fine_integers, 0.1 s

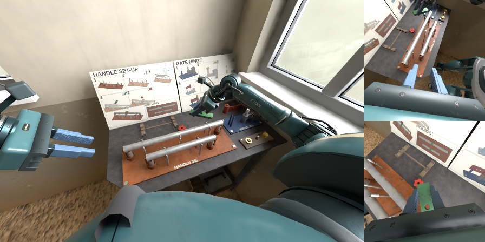R 521 -251 131, 37 45 -81, 78 -62 1, 30. L 353 127 265, 11 -64 -76, -99 -17 0, 33. Base. Head -20 45. Camera 106 -29 528, 67 -25 -70, -35 -94 0
52071,-25091,13101,-24890,-12021,-8130,2958,35317,12732,26499,19829,-16786,7295,3261,0,0,0,-3573,7809

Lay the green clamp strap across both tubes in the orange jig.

50197,-22957,14701,-26089,-10161,-8509,0,35294,12743,26502,19835,-16788,7300,3261,-15,-3,-1,-3561,7807
